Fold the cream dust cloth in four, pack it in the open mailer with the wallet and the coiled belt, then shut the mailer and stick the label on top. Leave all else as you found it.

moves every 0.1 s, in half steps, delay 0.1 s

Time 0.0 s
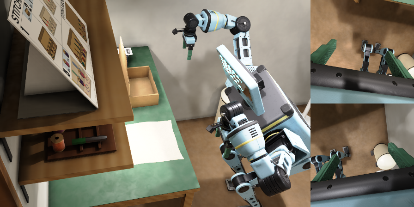C544 R569785658501600500484500599110e642744673 L593784478500600500484500599110e633766423

hold
R500496500 L500496500
R503486501e497500514 L503486501e506484501
R503472501e497494521 L503472501e508470502
R503462501e496480519 L503460501e508460502
R503454501500500500500e497468514 L500454500e506456506
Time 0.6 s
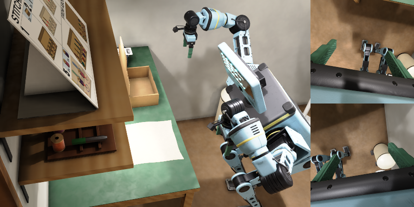C544 R569781658500600500484500599110e641743675 L594780478500600500484500599110e634762423

R500446500e498462508 L500446500501500502500e506452506
R500448500e498460504 L501448502e506454506
R500456500e499462506 L500454500e506456506
R500460500e500462504 L500460500e505458504
R499460498e500460504 L500460500e505458504
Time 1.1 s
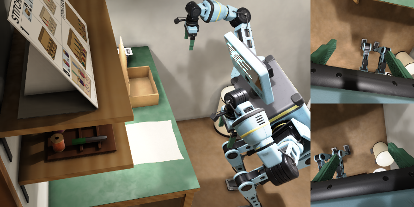C544 R569767658500600500484500599110e641733678 L594766478499600501484499599110e635750425

R499458498e499460503 L500458500e505456504
R498458501e501460502 L500458500e506456506
R498460501e501462502 L498460501e503458505
R499460498e501462502 L497460499e505458504
R499462498e501462502 L499462498e505458504
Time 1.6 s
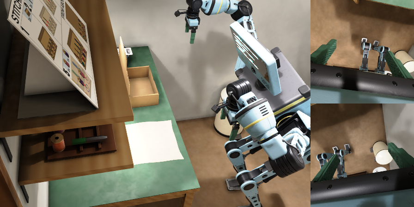C544 R569756658500600500484500599110e640723678 L594755478499600500484499599110e637739426

R500462500e501462502 L500462500e505460504
R498458501e498462501 L498460501e503458505
R498458501e498462501 L498458501e503456505
R497462499e498464501 L499462498e505458504
R499470498e498468504 L499468498e504462502
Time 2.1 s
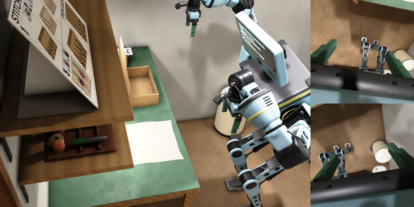C544 R569745658500600500484500599110e640712678 L594744478499600500484500599110e638727427

R500480500e497478507 L497480499499500498500e503472501
R498492501e496492505
hold
hold
hold
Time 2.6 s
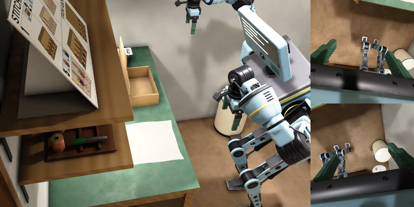C544 R568742658501600500484500599110e639707679 L593741478500600500484500599110e639721427

hold
hold
R501500502
R503504505
R506508510497502499500
R510512515494504499500
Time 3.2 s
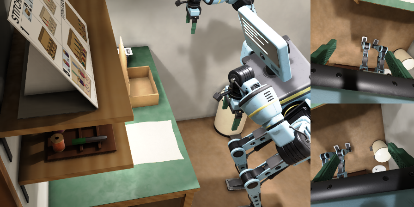C544 R569742659500600500484500599110e639708680 L593741478500600500484500599110e639721427

R512516519493504500500
R514522522493502500500e517522520
R515528524492502498500e521526522
R518534524490502499500e519536526
R518542522487502499500e519546531
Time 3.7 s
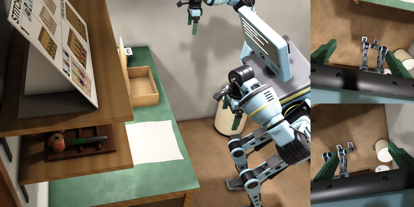C544 R572747664501600494486506599110e643714685 L593741478500600500484500599110e639721427

R518548517486500497500e516552530
R515554509485498498500e514558529
R514560500485496498500e511568529
R511562488482494497500e503570524
R507566477482490497500e494576520
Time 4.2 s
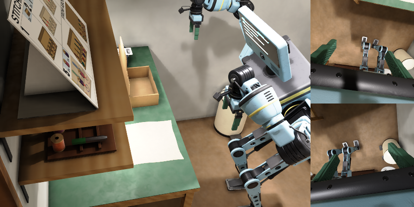C544 R577761667502598480485520597110e647729693 L593741478500600500484500599110e639721427

R503566463482486497500e486578516
R499562449482482497500e478576509
R496560434483478499500e467578504
R495554421484476501500e457578496
R494546407485472502500e449572490
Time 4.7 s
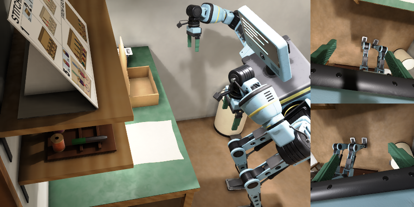C544 R577778655508593465472536589110e643750696 L593741478500600500484500599110e639721427

R494536400486468504500e440564479
R496526392489464505500e434550473
R500520387493462507500e429542466
R503508385495460510500e425532460
R509502386496460509500e424522453
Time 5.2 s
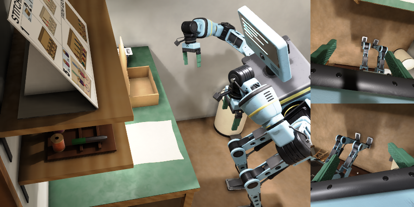C544 R575787628517590459445543572110e626766690 L593741478500600500484500599110e639721427

R515498389500460512500e422510447
R521494395504458514500e427500447
R525490404505460516500e430486445
R527490412507462515500e436478443
R531490422508462516500e441472440
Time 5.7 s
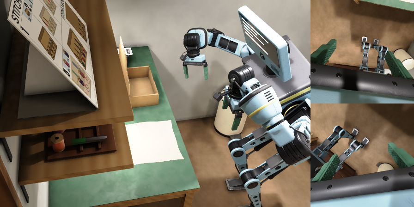C544 R579787599520593469417533545110e605768676 L593741478500600500484500599110e639721427

R532492430511464517500e447464441
R532494442512468516500e453466444
R531494452512470516500e462462451
R528496459512472516500e469458454
R525498465511476514500e474460455
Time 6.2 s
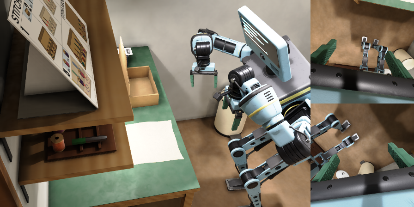C544 R587785581513598485403516519110e591759661 L593741478500600500484500599110e639721427

R522500475510480513500e481466462
R519500481510482513500e485468469
R515500486509486511500e489472474
R511500488507488507500e491478475
R509500492506492506500e493486485
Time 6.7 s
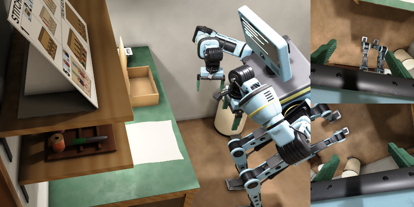C544 R592785574503600497400503502110e585749651 L593741478500600500484500599110e639721427

R505500497e497490492
R502502499501498502500e499498498
Re500498500
hold
hold
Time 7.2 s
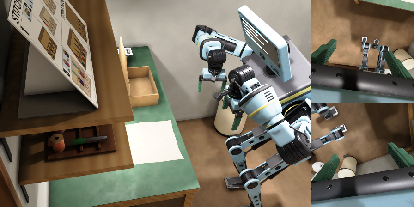C544 R593785573500600500400500497110e584747648 L593741478500600500484500599110e639721427

hold
B504500502
B515501508
B530502515
R493502497 B544503522
B553504527
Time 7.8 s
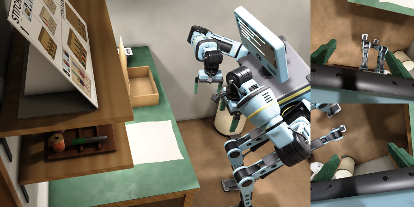C544 R585784568499600500400499494110e576747644 L588740473500600500481500598110e636721425

B558505530
B559505531
B556505529
B549504525
B538503519
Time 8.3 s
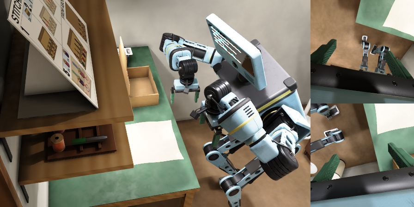C544 R554785548500600500401500483110e538746623 L567741454500600500470500595110e621721412

B524502513
B510501506
hold
hold
hold
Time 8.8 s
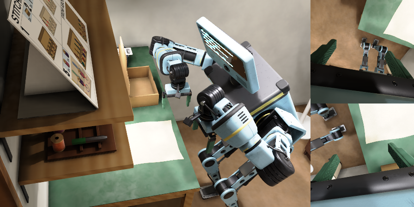C544 R546784542500600500402500480110e524746614 L562740448500600500467500594110e616721406

hold
hold
hold
hold
R497506499500500500460 L497520514500516500460
R494514499500500500460 L492540529500534500460
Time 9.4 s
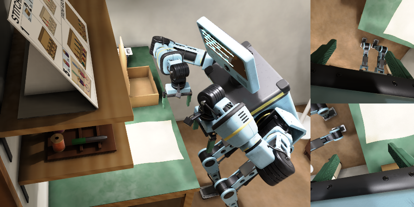C544 R546785542500600500402500480110e524746614 L562740448500600500467500594110e616721406

R492522498500500500460 L488558541500548500460
R492526498500502500460 L485566547500556500460
R489532497500502500467 L484570550500560500462
R486538497 L485570552500560500500e465526508
R486542497 L486570549500560500500e466524510
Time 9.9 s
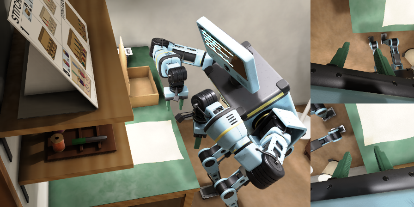C544 R544791541500600500402500481045e524750615 L559756459500600499511501599049e608728407

R489544497 L486570549502560499500
R492544498500502500500 L486570549502560499500
R494546499 L485570552501560502500
R496544498 L485570552501560502500
R499542498 L485570552500560500500e457534525
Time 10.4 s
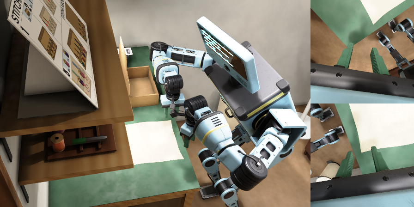C544 R541802541500600500402500482040e524757615 L555775473500600500563500578040e597737411

R500536500 L484572550500558500500e459532525
R501528502 L486574549500558500500
R500520500 L488584548503558501500
R500516500 L487592543503552501500
R500512500 L491590527500532500500
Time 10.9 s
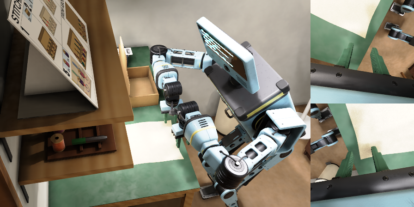C544 R541811541500600500402500482040e524762616 L551795486500600500595500533040e586748418

R500510500 L495578510500512500500e493538504
R500506500 L498556501
R500504500 L502530499
L500512500
L500504500
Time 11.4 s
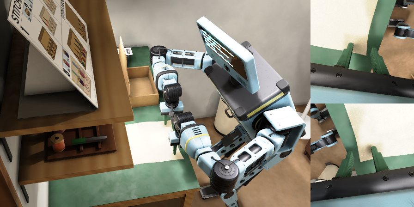C544 R541814540500600500402500482040e524764616 L550813490501600500598499518040e583757420

R500500500
hold
R500502500 L500500500
R500510500 L500510500
R500518500 L500518500
R500518500 L500516500
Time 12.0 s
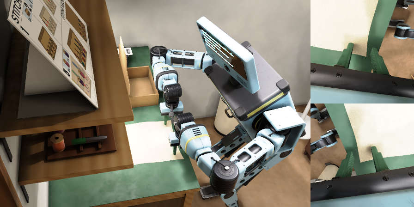C544 R541815541500600500402500482040e524764616 L550815490500600500598500518040e583758420

R500510500 L500510500
R500508500 L500508500
L500508500
L498508501
R500506500
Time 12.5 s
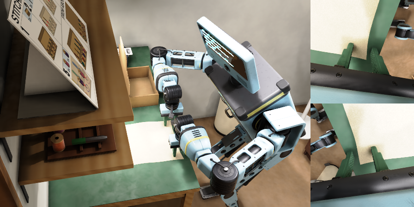C544 R541816541499600500402500482040e525765616 L551817490500600500598500518040e583760420

L500508500
hold
hold
R500506500499500498460 L500508500502500499461
hold
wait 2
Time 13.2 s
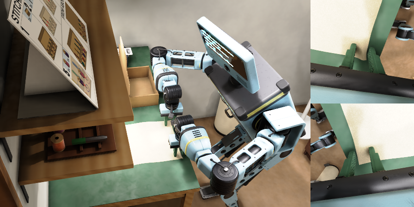C544 R540816540499600500402499482023e525765616 L550818490499600500598501519021e583760420

hold
L503506501
hold
hold
R504492500 L504492500
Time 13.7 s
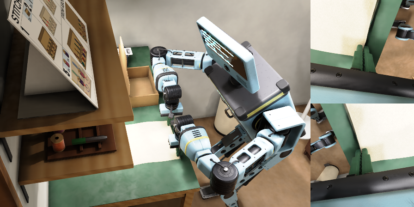C544 R540816540499600500402499482002e525765616 L550817490499600500598501519002e583760420

R504476500 L504478500
R500456500 L500458500
R500442500 L500444500
R500430500 L500432500
R500424500 L500424500
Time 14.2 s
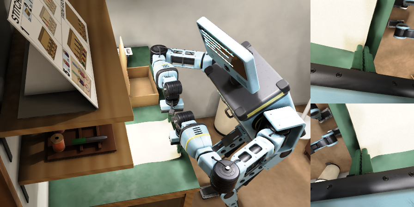C544 R541808540500600500402500482002e524761616 L550809490500600501598500519002e583756420

R500420500 L500420500e500452504
R497422499 L500422500e500452507
R497436499 L500436500e500460504
R500454500 L500454500e499474506
R500476500 L500476500
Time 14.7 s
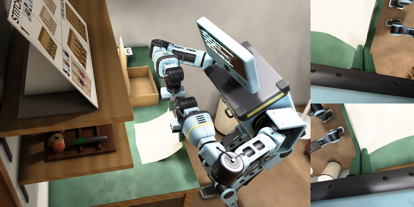C544 R541788540500600500402500482002e524751614 L550789490500600501598500519002e584745421

R500492500 L500494500
hold
L500500500498502501500
hold
L500500500500500500500
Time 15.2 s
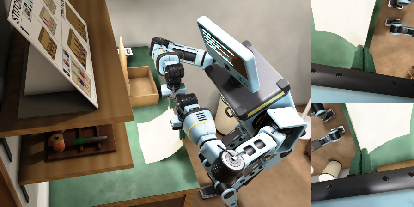C544 R541785540500600500402500482002e524748614 L550786490500600500598500518002e584743421

hold
hold
R486504497 L487504499
R468510494 L471508495
R449518490500498500500 L451516490
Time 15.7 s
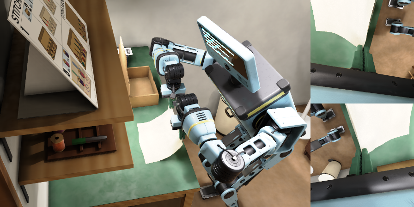C544 R540785540500600500402500482002e524749614 L549786490500600500598500518002e583743422

R435524486 L436522488498498501500
R429530485501498502500 L430528487
R428534486 L430532487501498502500
R430538487499498503500e497512492 L433536488501498502500
R435542486 L436542488e482518521
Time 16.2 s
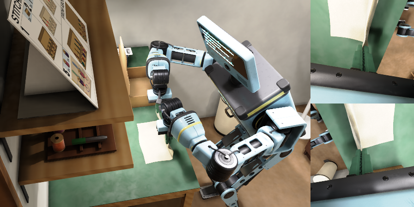C544 R523792537500600501402501481002e523754612 L533793487500600500598500519002e579748426

R440548488 L441548489498498501500e482516523
R444554490498498501500 L444552490e485518521
R455560493 L455560493
R468564494 L468562494
R481554496 L482550497
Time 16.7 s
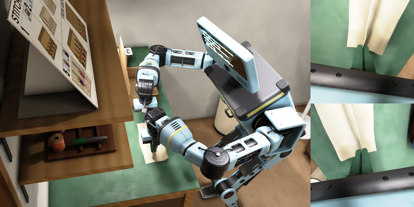C544 R507805535500600500402500479002e523759610 L518806484500600499598500521002e575753432

R492536498 L492534498
R497518499 L497518499
hold
hold
R500502500500500500540 L500500500500498500540
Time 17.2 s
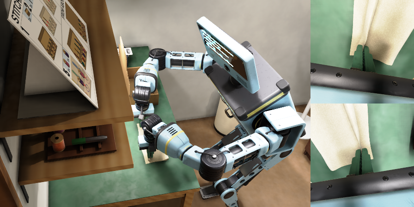C544 R505814534500600500402500479002e523763609 L516815483500600499598500520002e574758433

R500502500500500500540 L500500500500498500540
R500500500500500500540 L500500500500500500535
hold
hold
hold
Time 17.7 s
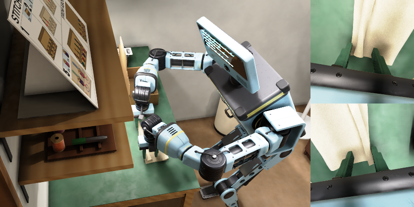C544 R505814534500600500402500479045e523764609 L516815483500600499598500521045e574758433

hold
hold
hold
R500488500 L500492500
R500470500 L500482500
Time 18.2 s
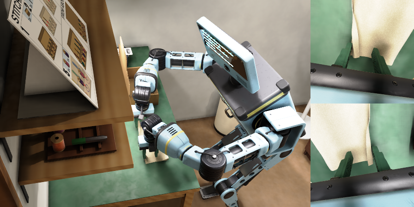C544 R505814534500600500402500479045e523763609 L516815483500600499598500521045e574758433

R503456501502510499500 L502468499
R507452503502526499500 L504458500
R508460505499544498500 L510456494500492500500
R511476507498556497500e501484509 L522462486500484500500
R511488507501560497500 L541466475500474500500
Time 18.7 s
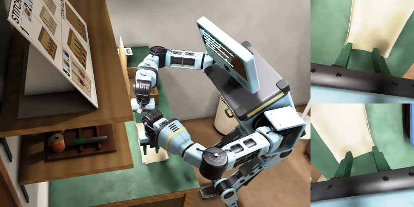C544 R506803534500600500400500497045e523759609 L517806483500600499597501523045e574754432

R511492507501560497500 L557466467502464499500e542480446
R511496507498560497500 L566470459502458499500e548480441
R511498507498562497500 L570476456499456498500e550484445
R511500507501562497500 L571480458499456498500
R511502507501562497500 L571482458502456499500
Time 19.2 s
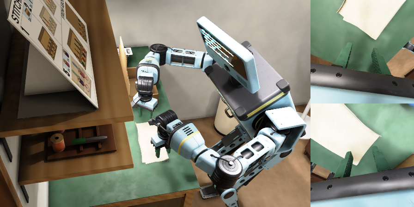C544 R509801536501600498414502552045e523758613 L531798474499600499584501554045e585749419

R513502509500560496500 L571482458502456499500
R511502507498560497500 L569480459501456497500
R510506508499562498500 L568480458501454497500
R511510507501560497500 L570480456501454497500
R509526506501548497500e503510512 L568482458500456500500e571488463
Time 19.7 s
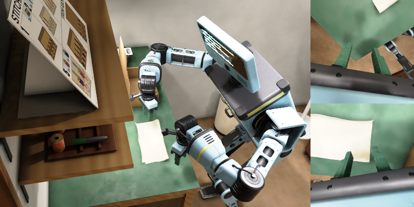C544 R512802538501600496456504590045e524759616 L550792462500600500555500583045e601748405

R507548503499532498500e503516512 L565482461500460500500e570488468
R504550502499516498500 L554484469501466497500e560494475
R501534502 L539488476501474497500
R498516501 L522494486499486498500
R501508502500500500500 L508498495
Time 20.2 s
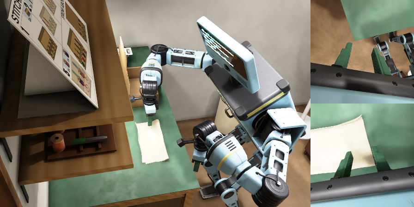C544 R514811539501600495481505598045e525763618 L565788453500600501524500597045e618746398

R500500500
L500500500500500500500
hold
R500500500
R500504500
R500514500
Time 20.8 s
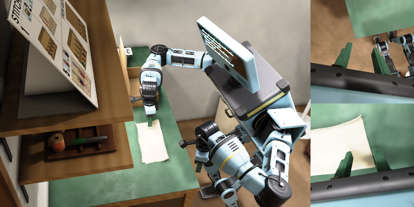C544 R514812539501600495481505598045e525763618 L566787452500600500521500598045e619746397

R500522500
R500520500
R500512500
R500508500
R500508500
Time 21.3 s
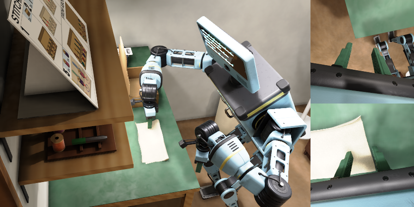C544 R514816539501600495481505598045e525765618 L566787452500600500522500598045e619746397

hold
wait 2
R500508500500500500460
R500508500499500498460
R501508497497500499460
hold
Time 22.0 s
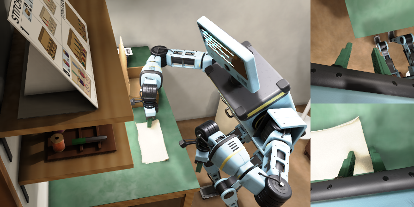C544 R513816540501600496482504598027e525765618 L566787452500600500522500598045e619746397

L499502498
hold
hold
R502506496
hold
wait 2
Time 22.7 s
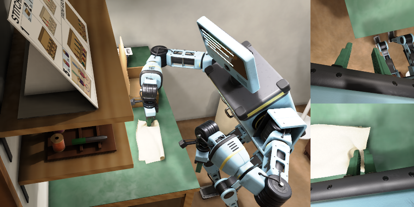C544 R513816540500600496482504598010e525765618 L566787452500600500522500598045e619746397

R503484486499500498508
R505466471
R508452457502500499508
R508438448
R508434441500500500508
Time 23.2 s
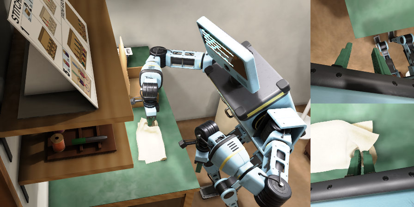C544 R514808533501600496482504598006e524763613 L566788452500600500522500598045e619746397

R507440436502500499508
R509448431503500501508
R510460425501500502508e498468418
R513476419500500500508e503474418
R512492414502500499508
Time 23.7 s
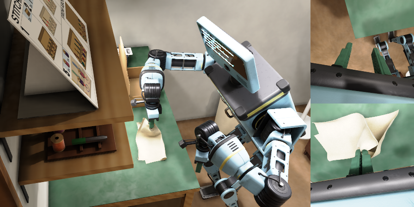C544 R517794514501600497482503598003e521754594 L566787452500600500522500598045e619746397

R511512415
R511526420501500502500
R511542427
R511552434501500502500
R507556451
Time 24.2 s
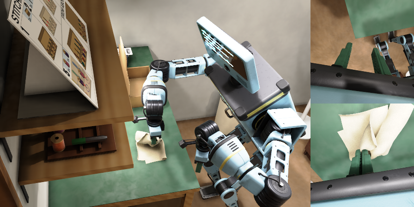C544 R519800493501600499482501598002e525755571 L566787452500600500522500598045e619746397

R505552466
R503540479
R503528486e506508487
R500516493
hold
